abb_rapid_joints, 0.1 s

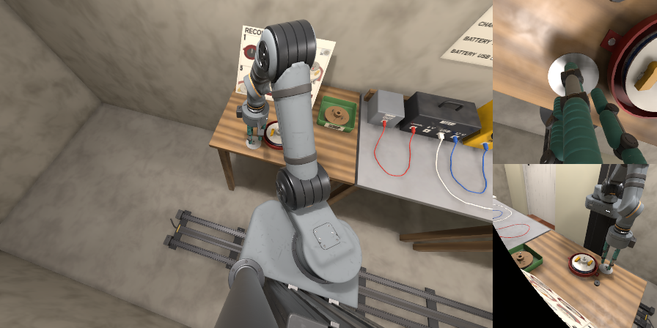R joints -39 5 38 115 -8 32 -44, 462 292 846, 0 0 -100, 94 -34 0, 40. Torso joints 749. Base. Camera -1 186 1561, 41 13 -90, 29 -96 0
MoveAbsJ [-39.4,4.9,37.5,115.1,-8.3,32.0,-43.9], vmax, fine, tool0;
g_MoveTo 40.3;
Set_torso [748.6];
Set_base [0.0,0.0,0.0];

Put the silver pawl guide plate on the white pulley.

MoveAbsJ [-39.2,4.8,37.4,115.2,-7.8,32.0,-44.3], vmax, fine, tool0;
Set_base [0.0,0.1,0.0];
